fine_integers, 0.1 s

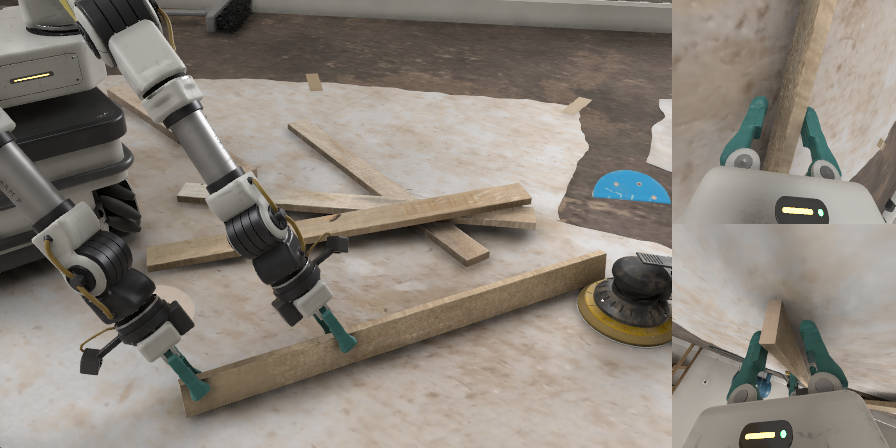R 592 104 41, 48 31 -82, -88 19 -44, 35. L 635 303 41, 48 34 -81, 88 -19 44, 35. Camera 1142 -80 655, -67 50 -56, 59 81 1
59228,10406,4141,-16847,18943,-1234,3455,63538,30349,4111,21825,19495,9446,3501

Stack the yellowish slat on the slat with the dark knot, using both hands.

59231,10411,4108,-16847,18941,-1231,250,63542,30341,4105,21830,19502,9459,1
